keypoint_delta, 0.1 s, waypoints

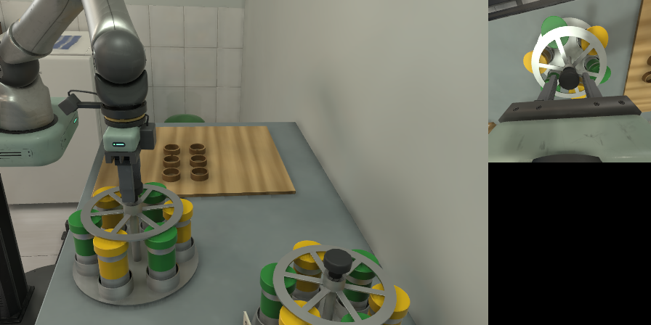R -174 397 649, 1 100 1, -4 -1 100, 50. Base. Camera 1414, 2 47 88, 100 -5 0

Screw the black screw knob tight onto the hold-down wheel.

R500500500518500503482500497 B500499500
